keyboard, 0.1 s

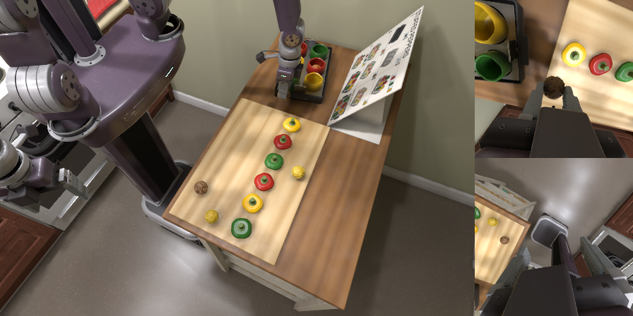R -417 530 217, 0 100 -1, -97 0 -26, 94. L 123 708 676, -1 100 -1, -34 -1 -94, 37. Base. Camera 846, -5 86 50, 100 6 0

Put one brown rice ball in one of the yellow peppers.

L> d18 f1 w17 q3 x4
